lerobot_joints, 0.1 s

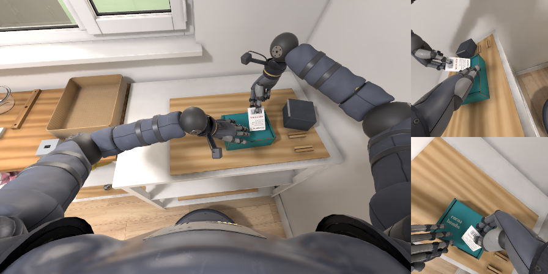R joints 68 39 -67 85 75 -96 38, 526 -202 163, -62 0 -79, 78 9 -62, 0, tips 15 42 124, 24 60 125, 6 52 125, -10 41 60, -22 40 55. L joints 50 22 -75 113 44 -66 19, 404 -72 102, 0 0 -100, -43 90 0, 30, tips 56 -104 75, 27 -144 97, 5 -153 102, -17 -142 102, -40 -122 86. Torso joints 783. Base. Camera 118 0 639, 51 0 -86, -1 -100 0
{"right_j1.pos": 67.8, "right_j2.pos": 38.7, "right_j3.pos": -66.9, "right_j4.pos": 85.1, "right_j5.pos": 75.2, "right_j6.pos": -95.8, "right_j7.pos": 37.9, "right_grip.pos": 0, "right_thumb_x.pos": 15.0, "right_thumb_y.pos": 42.1, "right_thumb_z.pos": 124.2, "right_index_x.pos": 23.8, "right_index_y.pos": 59.5, "right_index_z.pos": 125.4, "right_middle_x.pos": 5.9, "right_middle_y.pos": 52.1, "right_middle_z.pos": 125.1, "right_ring_x.pos": -9.6, "right_ring_y.pos": 40.9, "right_ring_z.pos": 60.3, "right_little_x.pos": -21.5, "right_little_y.pos": 40.3, "right_little_z.pos": 54.6, "left_j1.pos": 50.2, "left_j2.pos": 21.8, "left_j3.pos": -75.0, "left_j4.pos": 112.5, "left_j5.pos": 43.7, "left_j6.pos": -66.2, "left_j7.pos": 18.9, "left_grip.pos": 31, "left_thumb_x.pos": 56.0, "left_thumb_y.pos": -103.7, "left_thumb_z.pos": 74.6, "left_index_x.pos": 26.8, "left_index_y.pos": -143.6, "left_index_z.pos": 97.1, "left_middle_x.pos": 4.6, "left_middle_y.pos": -153.1, "left_middle_z.pos": 101.5, "left_ring_x.pos": -17.3, "left_ring_y.pos": -141.6, "left_ring_z.pos": 101.7, "left_little_x.pos": -40.2, "left_little_y.pos": -122.4, "left_little_z.pos": 85.6, "t1.pos": 783.2, "forward.pos": 0.0, "left.pos": 0.0, "turn_left.pos": 0.0}

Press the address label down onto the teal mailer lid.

{"right_j1.pos": 65.7, "right_j2.pos": 39.9, "right_j3.pos": -64.1, "right_j4.pos": 82.7, "right_j5.pos": 80.5, "right_j6.pos": -93.1, "right_j7.pos": 29.0, "right_grip.pos": 0, "right_thumb_x.pos": 15.0, "right_thumb_y.pos": 46.1, "right_thumb_z.pos": 123.0, "right_index_x.pos": 23.8, "right_index_y.pos": 57.5, "right_index_z.pos": 124.4, "right_middle_x.pos": 6.5, "right_middle_y.pos": 49.9, "right_middle_z.pos": 124.1, "right_ring_x.pos": -9.7, "right_ring_y.pos": 40.8, "right_ring_z.pos": 60.3, "right_little_x.pos": -21.0, "right_little_y.pos": 40.0, "right_little_z.pos": 54.9, "left_j1.pos": 50.2, "left_j2.pos": 21.8, "left_j3.pos": -75.0, "left_j4.pos": 112.5, "left_j5.pos": 43.7, "left_j6.pos": -66.2, "left_j7.pos": 18.8, "left_grip.pos": 31, "left_thumb_x.pos": 56.0, "left_thumb_y.pos": -103.7, "left_thumb_z.pos": 74.5, "left_index_x.pos": 26.7, "left_index_y.pos": -143.2, "left_index_z.pos": 97.5, "left_middle_x.pos": 4.4, "left_middle_y.pos": -153.7, "left_middle_z.pos": 101.0, "left_ring_x.pos": -17.5, "left_ring_y.pos": -144.7, "left_ring_z.pos": 97.6, "left_little_x.pos": -40.2, "left_little_y.pos": -122.5, "left_little_z.pos": 85.4, "t1.pos": 783.2, "forward.pos": 0.0, "left.pos": 0.0, "turn_left.pos": 0.0}
